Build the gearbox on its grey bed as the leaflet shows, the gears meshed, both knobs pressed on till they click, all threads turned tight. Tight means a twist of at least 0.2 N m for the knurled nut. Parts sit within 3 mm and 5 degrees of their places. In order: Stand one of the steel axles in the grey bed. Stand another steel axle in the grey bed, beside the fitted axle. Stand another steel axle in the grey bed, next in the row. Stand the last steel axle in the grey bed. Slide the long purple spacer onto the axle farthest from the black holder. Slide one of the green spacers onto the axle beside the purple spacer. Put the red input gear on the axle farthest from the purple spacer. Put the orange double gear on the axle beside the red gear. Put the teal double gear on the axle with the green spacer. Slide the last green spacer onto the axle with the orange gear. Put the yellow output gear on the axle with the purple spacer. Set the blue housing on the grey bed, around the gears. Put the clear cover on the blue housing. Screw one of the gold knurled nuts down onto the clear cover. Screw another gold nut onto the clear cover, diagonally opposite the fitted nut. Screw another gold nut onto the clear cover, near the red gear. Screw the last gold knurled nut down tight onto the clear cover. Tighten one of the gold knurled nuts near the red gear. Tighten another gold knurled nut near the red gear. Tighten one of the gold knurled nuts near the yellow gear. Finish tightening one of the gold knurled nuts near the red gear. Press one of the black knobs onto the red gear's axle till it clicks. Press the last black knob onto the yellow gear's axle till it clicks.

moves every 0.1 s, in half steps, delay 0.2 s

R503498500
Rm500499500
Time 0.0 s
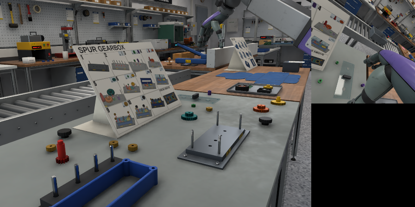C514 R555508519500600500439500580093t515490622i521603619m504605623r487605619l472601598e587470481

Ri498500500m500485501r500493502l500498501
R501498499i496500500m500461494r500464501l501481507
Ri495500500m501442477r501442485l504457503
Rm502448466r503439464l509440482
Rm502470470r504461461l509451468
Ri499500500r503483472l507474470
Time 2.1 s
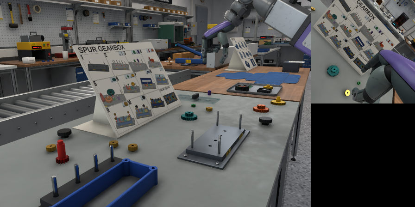C514 R549520477500600501407500536024t515516622i515573623m507536587r491532578l482532571e590482454

R489522418497464500500t500508500
R488524414497466500500t500508500
R487524411499466501500t500505500
R489524410499466501500t500501500i500499500
R489522413497470500500t500505498i501494499m500500499r500499498l501500499
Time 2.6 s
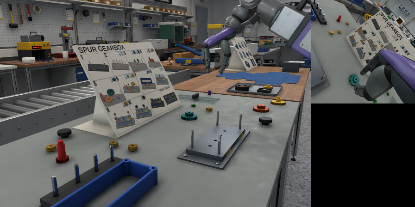C514 R545526455500600501400500505009t515527622i515565623m507536587r491532578l482532571e589488443

R489518427497478500500t500502500i500501500m499500500r500500499l501500500
R493514446499484499500t500502500i500502500
R498508468500490500500m500500501l500500501
hold
R501498499
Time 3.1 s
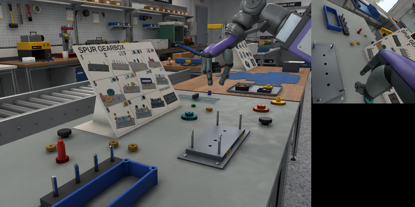C514 R542531435501600501401501483006t515530622i516565622m506536587r491532578l482532570e586493430

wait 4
R503498500
hold
hold
hold
B495500500
B483498500
B468497500
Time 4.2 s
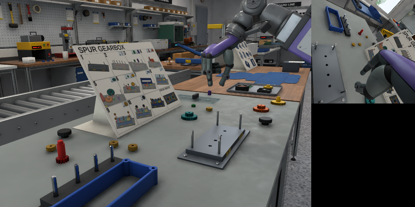C514 R542531435500600501402500482006t515530622i516565622m506536587r491532578l481532571e586493429

R508494497 B455496500
B448495500
B448495500
B455496499
B466497499
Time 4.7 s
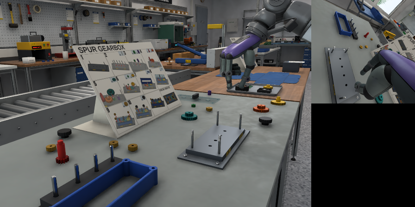C514 R555531421500600501402500482006t515530622i516565622m506536587r491532578l481532571e599493416

B480498500
hold
hold
hold
hold
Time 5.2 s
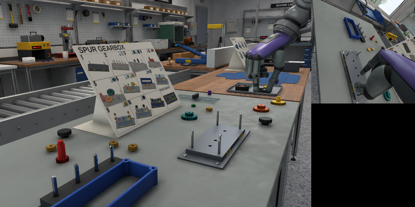C514 R566531410500600501402500483006t515530622i516565622m506536587r491532578l481532571e609493405

hold
hold
R483484495500504500500
R459470489500508500500
R430470478500514500500
